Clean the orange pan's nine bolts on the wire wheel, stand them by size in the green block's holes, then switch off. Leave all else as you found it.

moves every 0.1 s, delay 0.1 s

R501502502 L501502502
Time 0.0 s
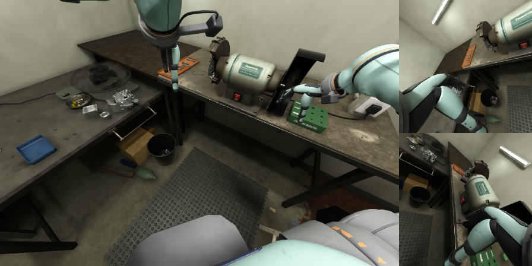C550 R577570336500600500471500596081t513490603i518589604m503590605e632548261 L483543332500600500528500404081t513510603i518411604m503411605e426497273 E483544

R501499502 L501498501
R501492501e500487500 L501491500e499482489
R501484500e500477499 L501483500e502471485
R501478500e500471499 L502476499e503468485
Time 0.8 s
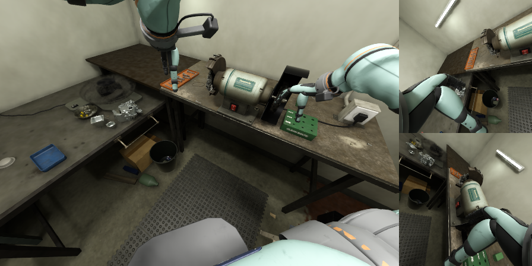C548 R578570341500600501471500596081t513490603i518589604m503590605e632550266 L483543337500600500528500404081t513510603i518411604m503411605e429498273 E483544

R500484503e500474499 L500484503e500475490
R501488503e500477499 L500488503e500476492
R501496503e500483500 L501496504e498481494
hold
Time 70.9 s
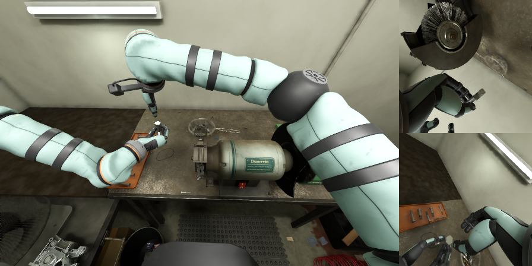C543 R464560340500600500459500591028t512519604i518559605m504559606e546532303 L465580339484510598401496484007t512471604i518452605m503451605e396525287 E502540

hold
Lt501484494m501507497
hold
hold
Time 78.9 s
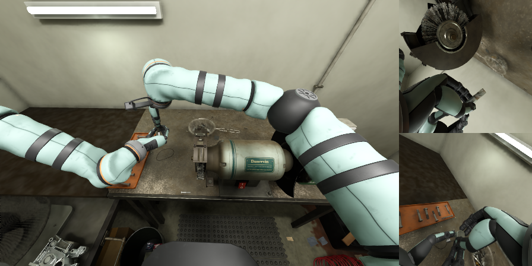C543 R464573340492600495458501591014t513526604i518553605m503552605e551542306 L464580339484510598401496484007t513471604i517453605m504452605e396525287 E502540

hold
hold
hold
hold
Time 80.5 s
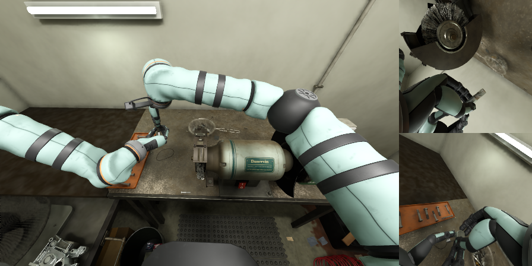C543 R464573340492600495458501591014t513526604i518553605m503552605e551542306 L464580339484510598401496484007t513471604i517453605m504452605e396525287 E502540

hold
hold
hold
hold
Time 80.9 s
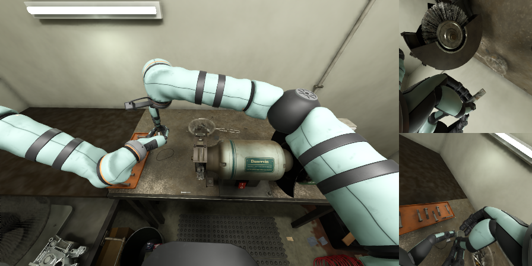C543 R464573340492600495458501591014t513526604i518553605m503552605e551542306 L464580339484510598401496484007t513471604i517453605m504452605e396525287 E502540

Lt498484495i499510497m500505498
hold
hold
Rt499509497i500493498
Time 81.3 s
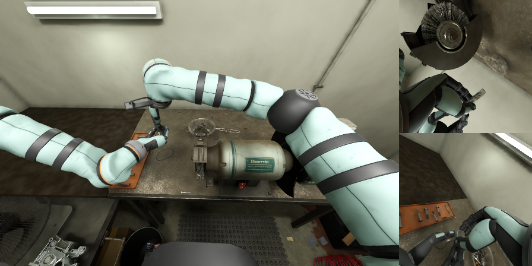C543 R464573340492600495458501591014t513526604i518552605m503552605e551542306 L464580339484510598401496484007t513471604i517452606m504452605e396525287 E502540

Rt500511497i500492498
Rt500512496i500492497
Rm501496498
Ri499492497
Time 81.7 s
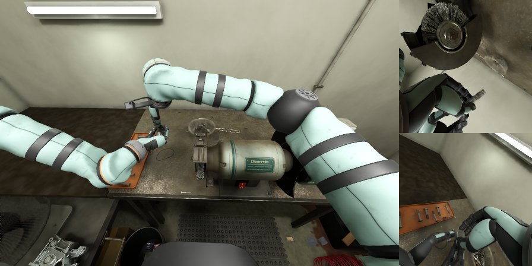C543 R464573340492600495458501591013t512527604i518552605m503551605e551542306 L464580339484510598401496484007t513471604i517452606m504452605e396525287 E502540

hold
hold
hold
hold
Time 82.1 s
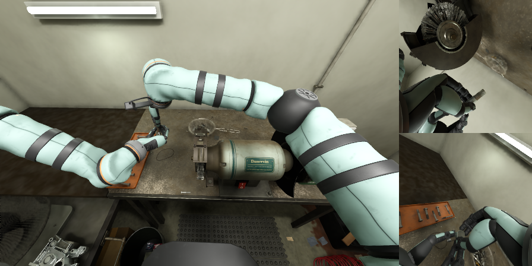C543 R464573340492600495458501591013t512527604i518552605m504551605e551542306 L464580339484510598401496484007t513471604i517452606m504452605e396525287 E502540

hold
hold
hold
hold
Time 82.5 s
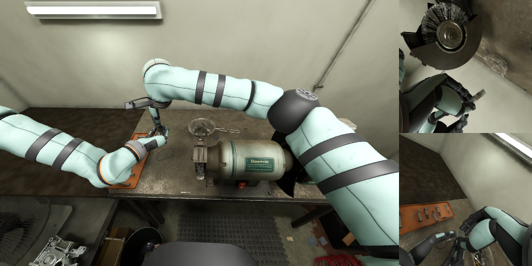C543 R464573340492600495458501591013t512527604i518552605m504551605e551542306 L464580339484510598401496484007t513471604i517452606m504452605e396525287 E502540

Rt502511497m500497499
hold
hold
hold
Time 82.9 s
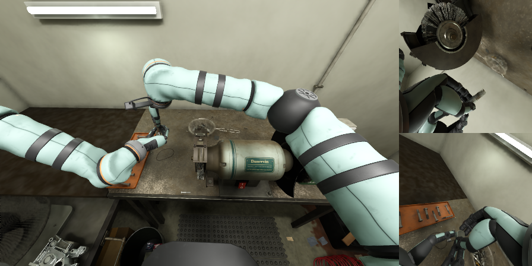C543 R464573340492600495458501591013t512527604i518552605m504551605e551542306 L464580339484510598401496484007t513471604i517452606m504452605e396525287 E502540

hold
hold
Lt499485494i500511495
hold
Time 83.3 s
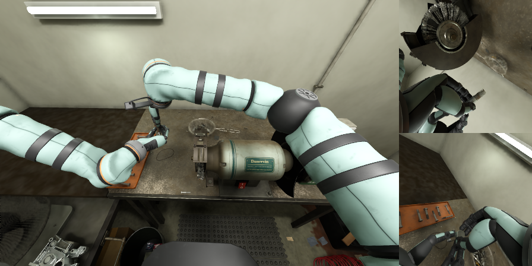C543 R464573340492600495458501591013t512527604i518552605m504551605e551542306 L464580339484510598401496484007t513471604i517452606m504452605e396525287 E502540

hold
hold
hold
hold
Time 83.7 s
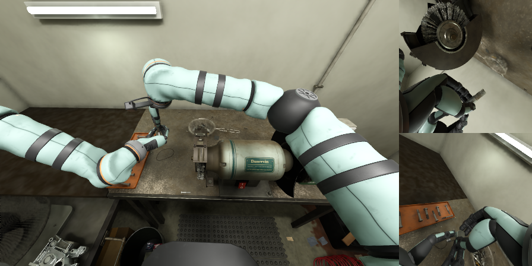C543 R464573340492600495458502591013t512527604i518552605m504551605e551542306 L464580339484510598401496484007t513471604i517452605m504452605e396525287 E502540

hold
hold
hold
hold
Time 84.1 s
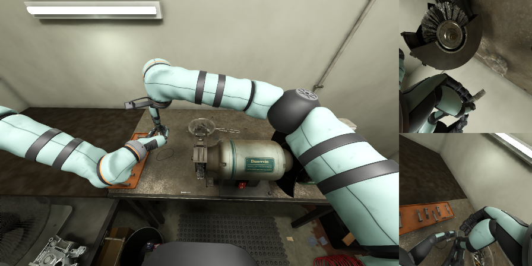C543 R464573340492600495458502591013t512526604i518552605m504551605e551542306 L464580339484510598401496484007t513471604i517452605m504452605e396525287 E502540

hold
hold
hold
hold
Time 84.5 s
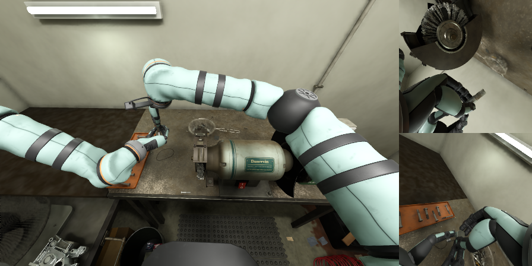C543 R464573340492600495458502591013t512526604i518552605m504551605e551542306 L464580339484510598401496484007t513471604i517452605m504452605e396525287 E502540

hold
hold
hold
hold
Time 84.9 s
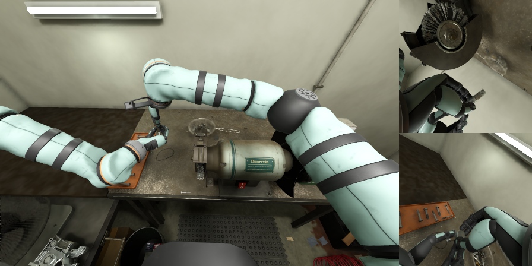C543 R464573340492600495458502591013t512526604i518552605m504551605e551542306 L464580339484510598401496484007t513471604i517452605m504452605e396525287 E502540

hold
hold
hold
hold
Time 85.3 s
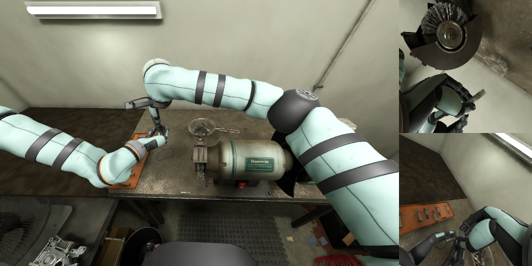C543 R464573340492600495458502591013t512526604i518552605m504551605e551542306 L464580339484510598401496484007t513471604i517452605m504452605e396525287 E502540

hold
hold
hold
hold
